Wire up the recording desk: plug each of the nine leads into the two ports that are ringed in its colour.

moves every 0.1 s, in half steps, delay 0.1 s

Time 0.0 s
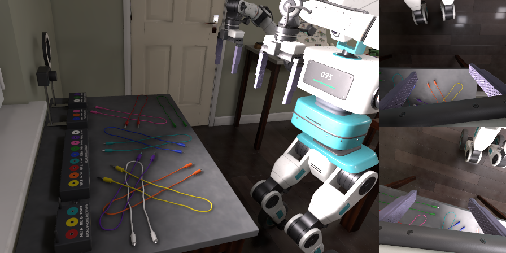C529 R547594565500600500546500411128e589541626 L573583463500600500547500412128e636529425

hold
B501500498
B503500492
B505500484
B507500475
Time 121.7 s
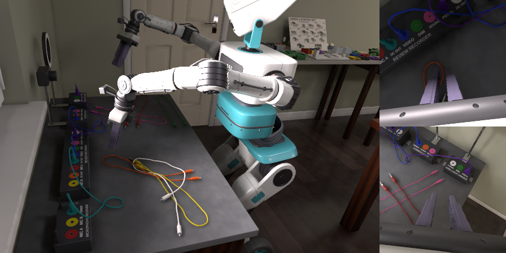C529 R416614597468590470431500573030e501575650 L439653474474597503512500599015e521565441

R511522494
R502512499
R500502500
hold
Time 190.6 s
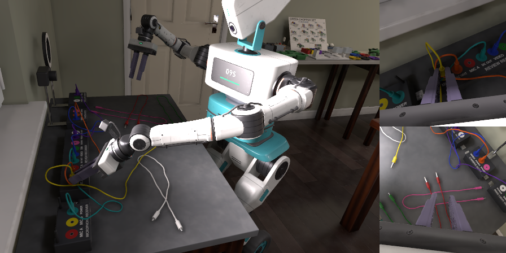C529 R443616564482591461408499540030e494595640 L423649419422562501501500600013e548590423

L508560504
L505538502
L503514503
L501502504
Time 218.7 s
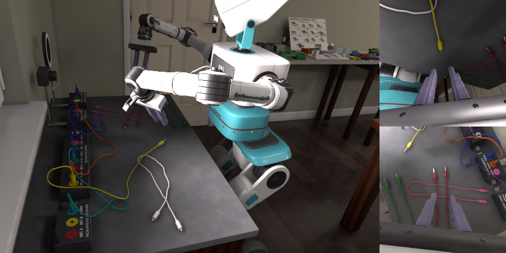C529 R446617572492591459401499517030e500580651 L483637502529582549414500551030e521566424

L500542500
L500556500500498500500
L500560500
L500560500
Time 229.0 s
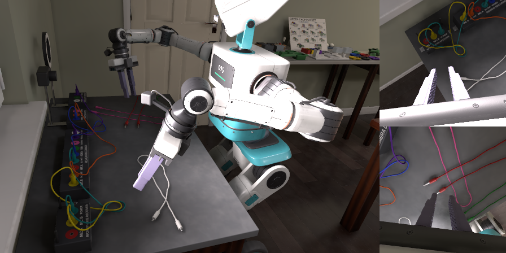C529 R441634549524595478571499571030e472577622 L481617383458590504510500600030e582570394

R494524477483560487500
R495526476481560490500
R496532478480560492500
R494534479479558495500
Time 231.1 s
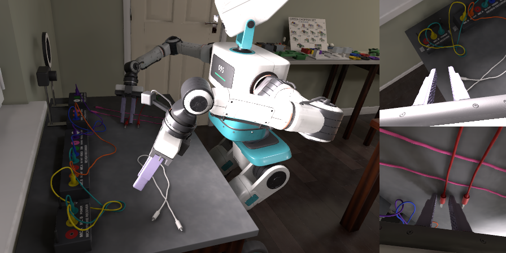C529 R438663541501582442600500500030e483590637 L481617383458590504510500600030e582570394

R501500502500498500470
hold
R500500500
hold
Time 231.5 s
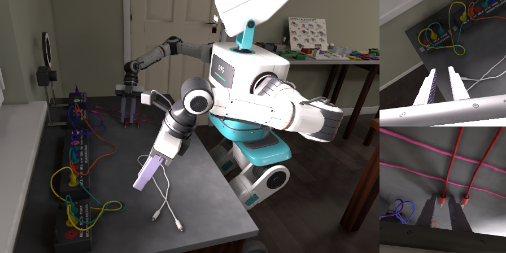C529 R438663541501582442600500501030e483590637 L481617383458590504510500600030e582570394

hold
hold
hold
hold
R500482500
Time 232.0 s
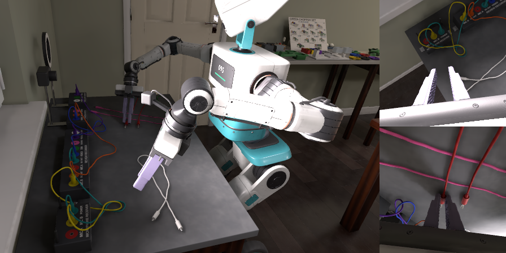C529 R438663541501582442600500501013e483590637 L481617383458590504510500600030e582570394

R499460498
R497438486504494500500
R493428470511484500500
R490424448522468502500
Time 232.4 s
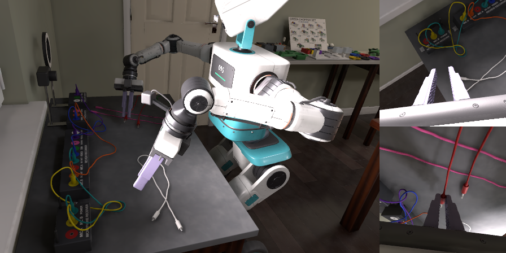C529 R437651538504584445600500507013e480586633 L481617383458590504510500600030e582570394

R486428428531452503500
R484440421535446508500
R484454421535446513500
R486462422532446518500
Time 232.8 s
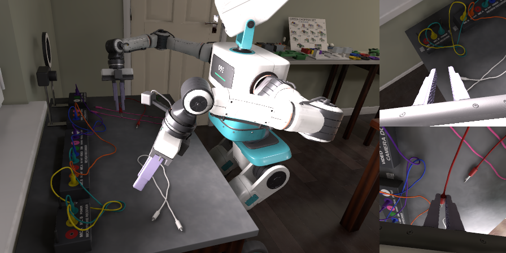C529 R434637521515595472590499544013e465576602 L481617383458591504510500600030e582570394

R485468420529444521500
R484474421526444524500
R484478421525444527500
R484480423522444530500
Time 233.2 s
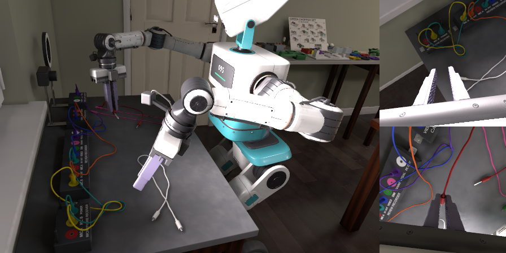C529 R431630504505600498563499578013e466569569 L481617383458591504510500600030e582570394

R484482423519444534500
R482486421513444536500
R484488421511444536500
R484490423507444536500
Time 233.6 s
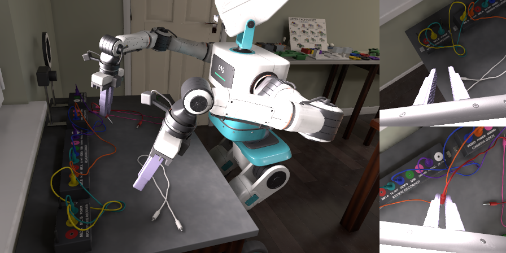C529 R427627487477597507525499597013e473566550 L481617383458591504510500600030e582570394

R482492421503444537500
R482494421499446537500
R484498421494446536500
R483500419492444535500
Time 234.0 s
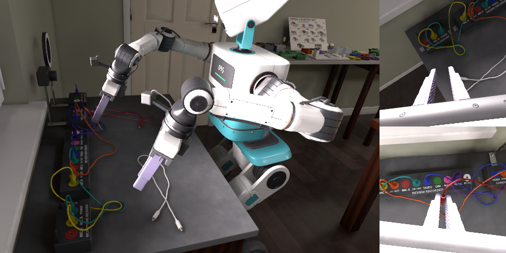C529 R424625469451587492483499598013e475564547 L481617383458591504510500600030e582570394

R481504420487444535500
R481508420484444532500e485510523
R482514417481444530500
R481522420480450527500
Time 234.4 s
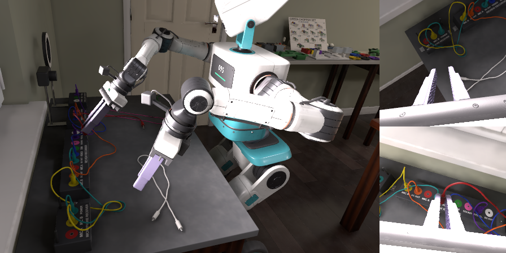C529 R420627451441570460443499582013e473567550 L481617383458590504510500600030e582570394

R484534427480456520500
R487544447484470514500
R488550468490486508500
R492544484496494501500
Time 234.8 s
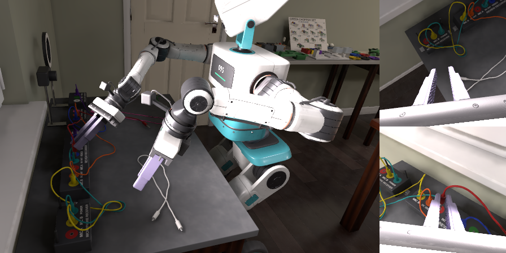C529 R417636438446558439425500566013e471578550 L481617383458590504510500600030e582570394

R496530495
R498516501
hold
hold
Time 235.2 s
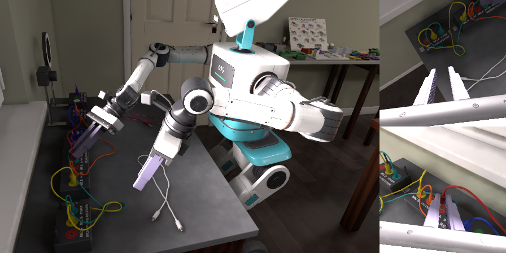C529 R417640438447558439424500565013e471581549 L481617383458590504510500600030e582570394

hold
R501504502
R499510503
R499516503
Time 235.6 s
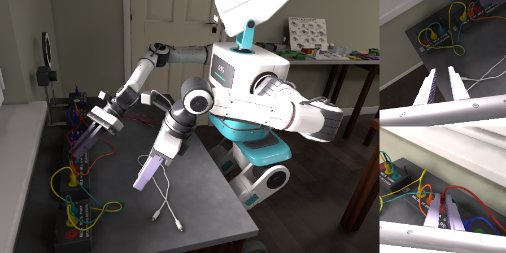C529 R417641438447558439425500566013e471582549 L481617383458590504510500600030e582570394

R501520502
R503522501
R503522501
R503512501
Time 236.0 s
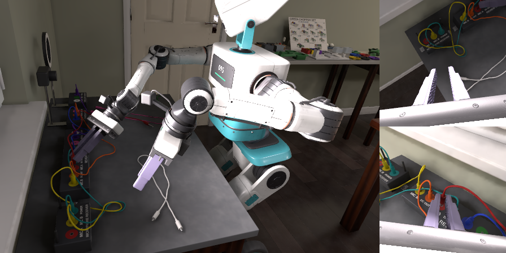C529 R416644438446557438425500566013e471584549 L481617383458590504510500600030e582570394

hold
hold
R503534501
R503558503e504528494
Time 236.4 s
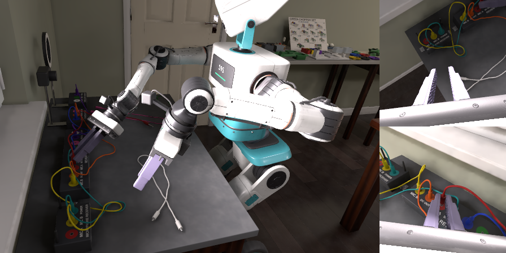C529 R416646438446557438425500566013e471585549 L481616383458590504510500600030e582570394

R503566503e506532487
R506570504
R507560506
R507556506
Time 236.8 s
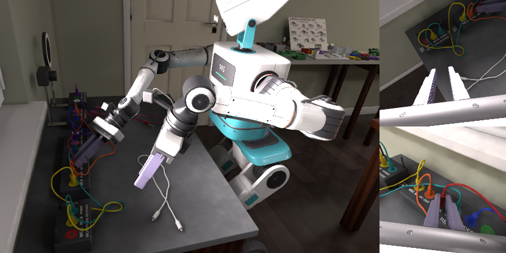C529 R416650438444553436424499565014e471590549 L481616384457590504510500600030e582569394

R506532504509502490500
R505506502
R504494500
R504488499
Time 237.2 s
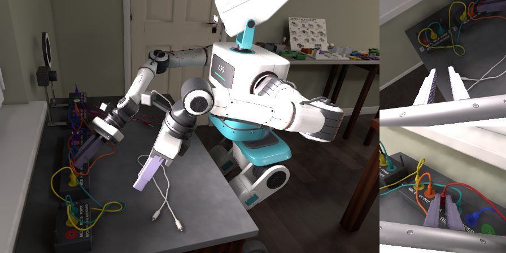C529 R416650438446557439425500566013e471588548 L481617383458591504510500600030e582570394

R504492499
R504496499
hold
R504498499
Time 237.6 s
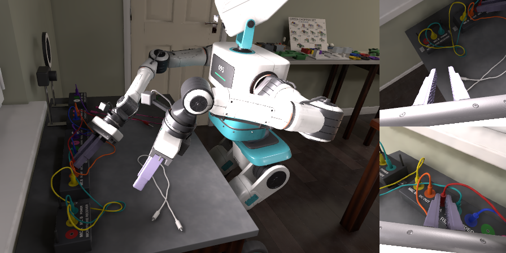C529 R416650438446558439425500566013e472588547 L481617383458590504510500600030e582569394

hold
hold
R504492499
R504490499
R504488499
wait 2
R504500499
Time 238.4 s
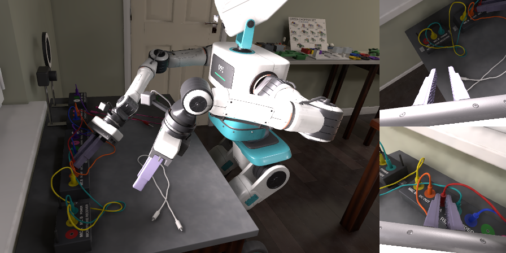C529 R416650438446558439425500566013e472587547 L481617383458591504510500600030e582569394

R504508500
hold
R504504499
hold
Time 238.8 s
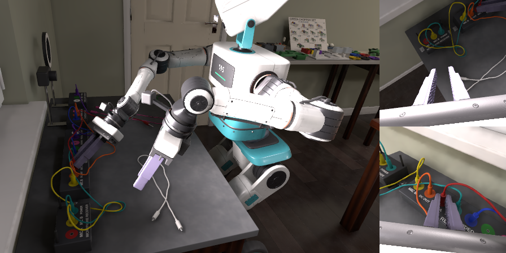C529 R416650438446557439425500566013e472588548 L481617383458590504510500600030e582569394

hold
hold
R504504499500498500510
R504504499500498500508
hold
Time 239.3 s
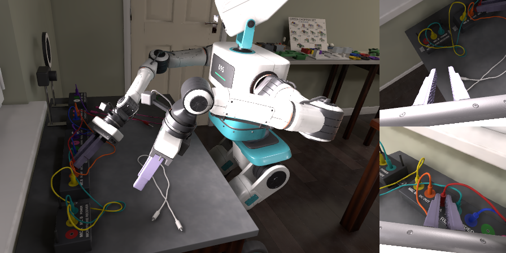C529 R416650438446557439425499566013e472588548 L481617383458590504510500600030e582569394

hold
hold
hold
R505496507501500497500 L497500510499500498500
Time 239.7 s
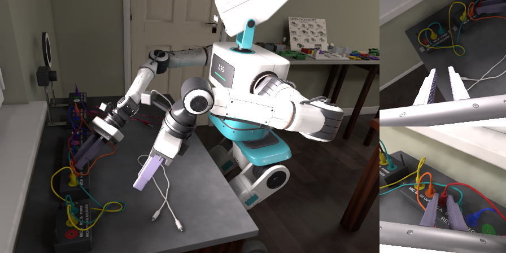C529 R416651438446557439425499566021e472588548 L481617383458590504510500600030e582569394

R514484516505500496500e492470512 L495502527498500494500
R521464528507500495500e488450526 L491502550498500490500
R529450543510500492500 L485502569498498484500
R531442561514502486500 L480506590498496477500
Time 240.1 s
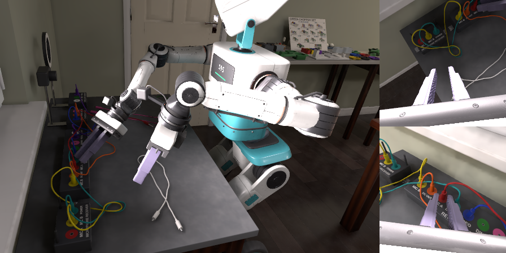C529 R421644444448562441425499566021e469579553 L479617393465594503509500600030e576566395

R530432581519502482500 L476508609498496471500
R529432596522502479509 L476510620499496468500
R524436604524502478500 L475510622499496468500
R517442611526502478500 L475512622499496468500
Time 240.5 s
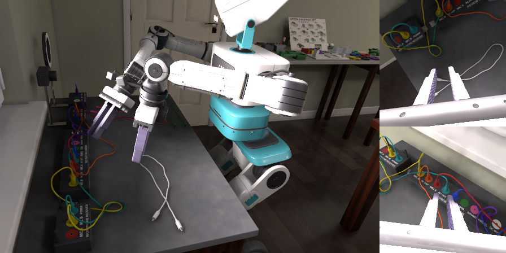C529 R427630464457577453426500567021e467564568 L473619419487599501506500600030e555556403

R512446615527502475500 L476516620499494468500e390472571
R508450619527502475500 L476520620499494468500e393484580
R506452619527502475500 L474520620500496470500e393498591
R503458623527504475500 L474526620500496470500
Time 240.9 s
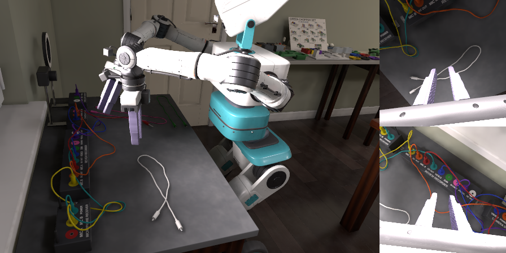C529 R429618489471591470427500568030e468556582 L467623446512599500501500600030e530553420

R500462626529504474500 L475532618500496470500
R496470627528504473500e508484533 L478538608499498475500
R495478630526504473500e507488531 L482544590499498481500
R496490621523504476500e504496528 L487544562500498489500
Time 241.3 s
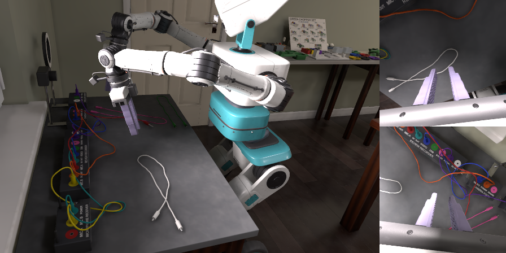C529 R429612517489599489429500570030e470553591 L462631469532595500499501600030e511561443

R495508602520504480500 L493538532502498495500
R495522574516502486500 L496526512
R496530542 L497512503
R498524518504502499500
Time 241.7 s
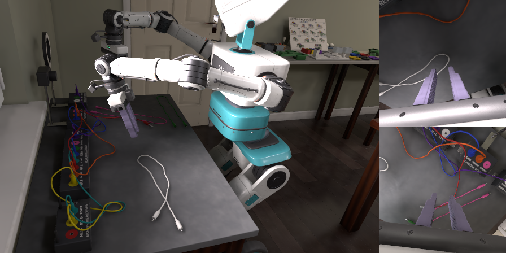C529 R428615533500600500430500571030e469555596 L461637474534594501498500600030e508566447

R498512505 L500500500
hold
hold
hold
B500500497
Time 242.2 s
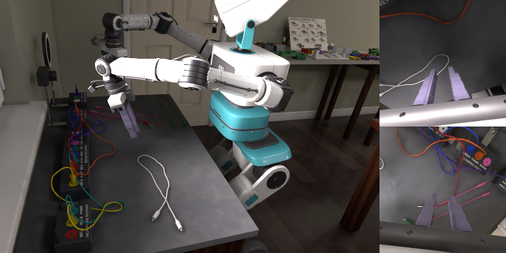C529 R428617534500600501431499572030e469556596 L461637474534594501498500600030e508566447

B498500488
B496500475
R501498504 B494500461
L499500503 B493500450
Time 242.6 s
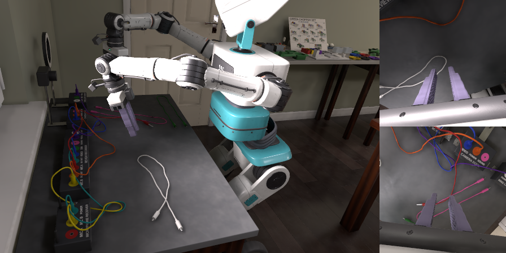C529 R429617542500600501435499576030e476556604 L460637480534594499503500600030e504566452

L499500503 B491501441
R501500502 L501500502500502500500 B490501434
B489501429
B489501427
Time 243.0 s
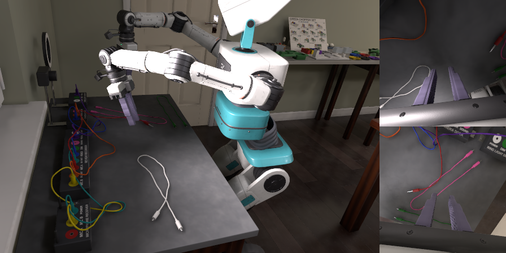C529 R438617570500600501450499587030e496556623 L456637503533594493523500597030e494566469

B489500427
B490500431
B491501437
B492501445
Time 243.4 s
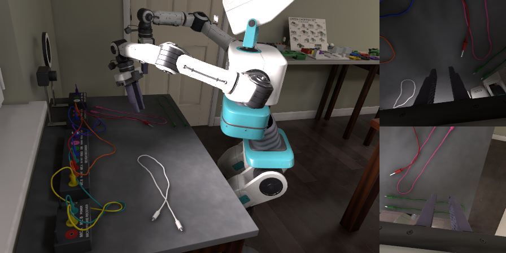C529 R454617600500600500470500595030e522556638 L457637531531594485544500590030e487566488

R499500498 B494500455
B495500467
B497500480
R499500496 L499500496
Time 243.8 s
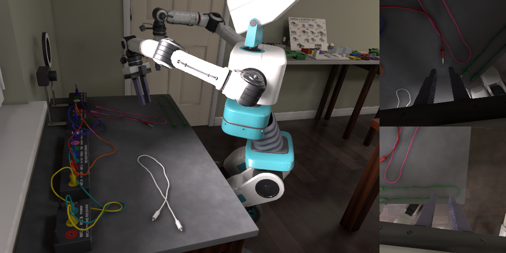C529 R467617615500600500483500598030e536556643 L460637546529594481555500584030e485566498

L499500496500498500500
hold
R500500500
hold
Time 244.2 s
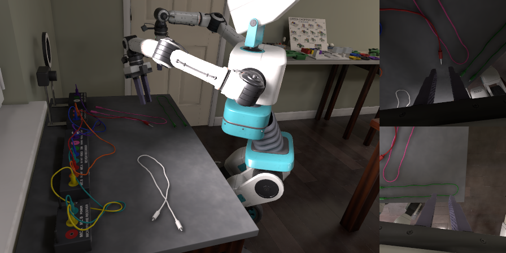C529 R467617615500600501483499599030e535556643 L460637546529594482554500584030e484566498

hold
L501520497500502500490
L501542497500506500500
L500556496500510500500
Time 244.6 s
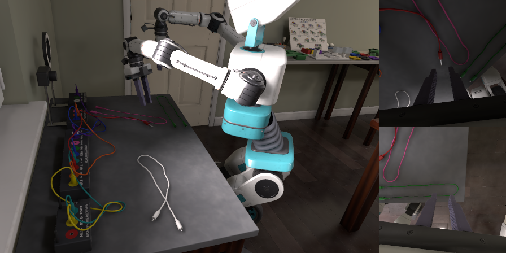C529 R467617615500600501483499599030e535556643 L461642546528594481556500583030e484568497

L502560493500512500500
L502560495500510500500
L501560497
L502556499
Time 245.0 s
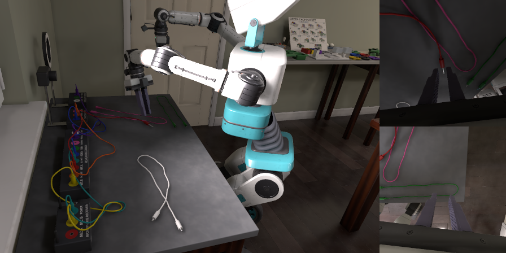C529 R467617615500600501483499599030e535556643 L461655545527594479562500579020e483574498

L500548500
L498534501
L500522500
L500510500
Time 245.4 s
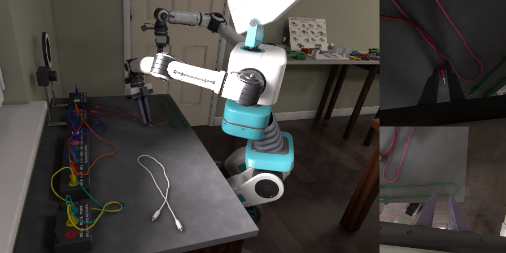C529 R467617615500600501483499599030e535556643 L461663545527594479561500579020e482579499

hold
L500500500500502500480
hold
hold
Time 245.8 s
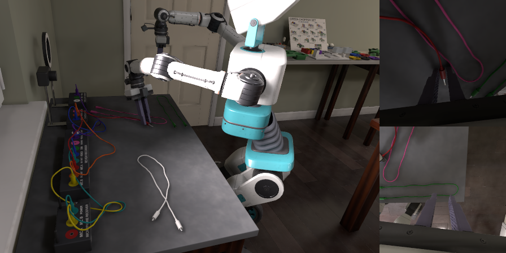C529 R467617615500600501483499599030e535556643 L461663545527594479562500578020e482579499

hold
hold
hold
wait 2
L500482500
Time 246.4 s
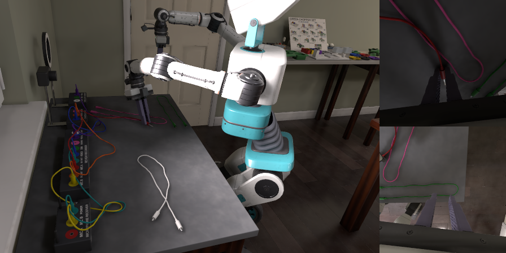C529 R467617615500600501483499599030e535556643 L461663545527594479562500578013e482579499

L499462498500498500500
L498442484500496500500
L496432465500492500500
L492428437500484500500
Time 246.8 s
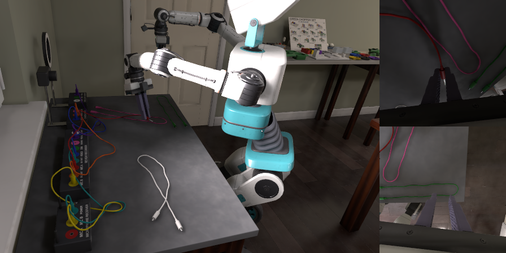C529 R467617615500600501483499599030e535556643 L461652541527594480560500580013e482572493

L492430414499476498500e500446408
L489438400501470497500
L488446393499468498500
L490454391497468499500
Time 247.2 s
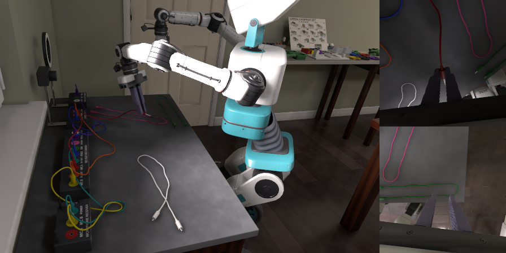C529 R467617615500600501483499599030e535556643 L458638520531594487541499591013e483562470

L487460390497468499500
L486464388500470500500
L488468385500470500500
L488470387500470504500e539490415
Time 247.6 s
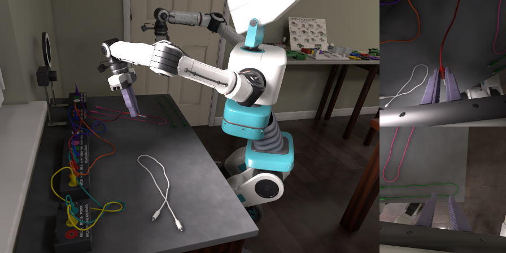C529 R467617615500600501483499599030e535556643 L456630495533594495518499598013e489559448

L488472387499472509500e546490417
L488472385499472515500e555496413
L487476383499474522500
L487478383497474527500
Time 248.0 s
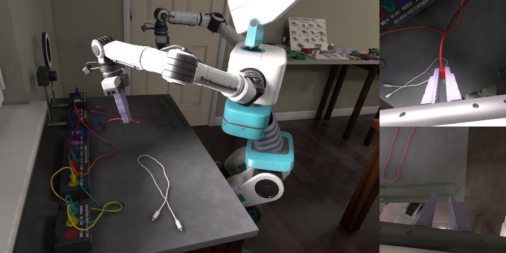C529 R467617615500600501483499599030e535556643 L453624469522598502496499600013e502559428

L486478381495476532500
L485478380492478537500
L487480379492478541500
L485484378489480545500
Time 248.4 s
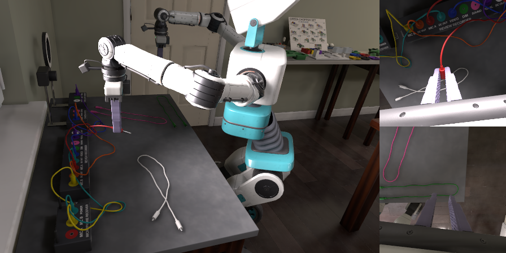C529 R467617615500600501483499599030e535556643 L450619442494600499478499598013e520569410

L484484376486484548500
L485484373483486551500
L485486371482490556500
L485488371481494558500
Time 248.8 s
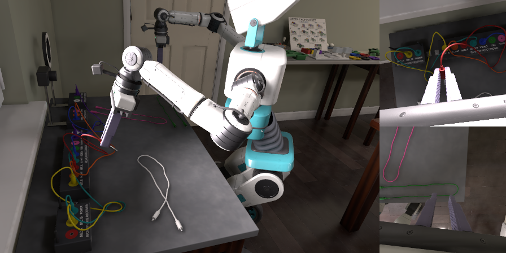C529 R467617615500600501483499599030e535556643 L447616415456589487468499595013e539592402

L485490373479498559500e589626510
L486492375477498560500e586622526
L485496378479498559500e580612539
L488500387481500554500e568594545
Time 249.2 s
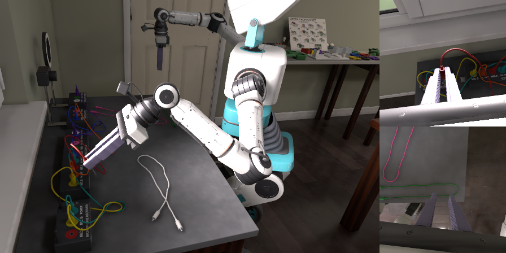C529 R467617615500600501483499599030e535556643 L444614387423558474468499595013e557618407

L489506402483500547500e557564539
L493514428488498532500e544528520
L497522456494498517500e527510509
L499514481
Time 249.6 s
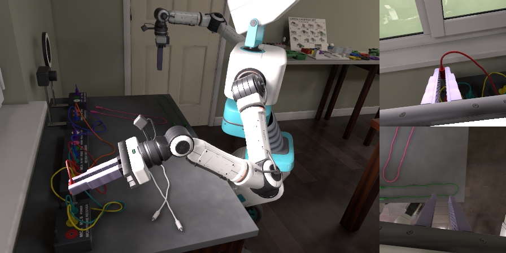C529 R467617615500600501483499599030e535556643 L443617371411535469467500595013e567627412

L500506494
hold
hold
L499516503
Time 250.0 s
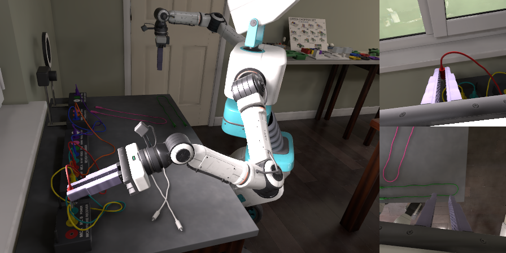C529 R467617615500600501483499599030e535556643 L443618370411534469467500594013e567627412

L498536505
L499550503
L499556503e521502505
L501558502e520500503
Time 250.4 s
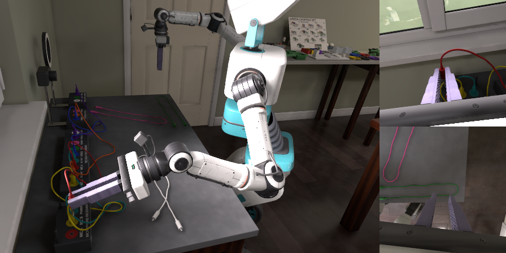C529 R467617615500600501483499599030e535556643 L443628370411534469467500594013e570628414

L500556500e514506508
L498548501e510500503
L496538501e509490495
L491526503e498494494
